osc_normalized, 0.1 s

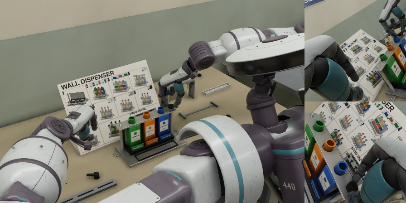R 629 19 960, -1 0 -100, 74 67 -1, 9, tips 19 36 153, 24 76 154, 9 55 81. L 515 388 1014, 40 -30 -87, -68 54 -50, 4, tips 21 -41 153, 24 -76 155, 8 -54 93. Base. Camera -383 575 1671, 77 -36 -52, -43 -90 -2

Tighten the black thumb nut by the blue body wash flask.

[-0.001, -0.005, 0.002, -0.001, 0.002, -0.240, 1.00, 0.007, 0.001, 0.000, 0.000, 0.000, 0.000, 0.000, 0.006, -0.004, 0.000, 0.000, 0.000, 0.000, 0.000, 0.000, 0.93, 0.000, 0.000, 0.000, 0.000, 0.000, 0.000, 0.000, 0.000, 0.000, 0.000, 0.000, 0.000]
